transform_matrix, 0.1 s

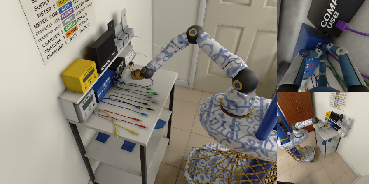R 776 -39 861, 89 -4 -46, -46 2 -89, 0, tips 0 0 140, 11 -2 144, -9 4 145. Base. Camera 180 912 1749, 31 -67 -67, -92 -38 -4
matrix: -0.042 -0.461 0.886 0.776 -0.999 0.020 -0.036 -0.039 -0.001 -0.887 -0.461 0.861; gripper: 0.000; thumb: 0.000 0.000 0.140; index: 0.011 -0.002 0.144; middle: -0.009 0.004 0.145
base: 0.000 0.000 0.000

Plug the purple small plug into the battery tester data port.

matrix: -0.042 -0.506 0.862 0.781 -0.999 0.019 -0.037 -0.039 0.003 -0.863 -0.506 0.860; gripper: 0.013; thumb: 0.000 0.006 0.136; index: -0.019 -0.003 0.127; middle: 0.016 -0.010 0.126
